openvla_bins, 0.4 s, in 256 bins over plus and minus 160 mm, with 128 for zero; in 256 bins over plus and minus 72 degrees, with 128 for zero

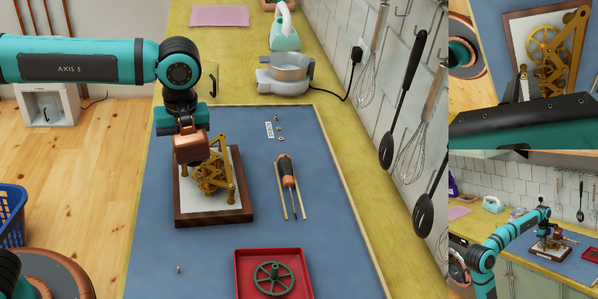R -91 12 957, -1 80 61, 98 -11 17, 18. Camera 694, 1 -80 -61

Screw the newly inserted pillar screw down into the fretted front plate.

128 128 128 129 61 77 41
